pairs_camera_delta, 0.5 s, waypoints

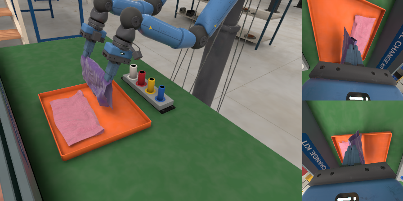R -287 -207 884, -41 84 36, 71 5 70, 2. L -159 -87 743, -41 84 35, -72 -6 -70, 2. Base. Camera 569, 10 -80 -60

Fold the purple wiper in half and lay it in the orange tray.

R: position x=+2 y=+53 z=-64 rotation rx=-2.8 ry=-1.9 rz=+3.3 grip=-2 | L: position x=-1 y=+54 z=-65 rotation rx=-2.7 ry=-1.7 rz=+2.9 grip=-2 | base forward=+0 left=+0 turn_left=+0.0
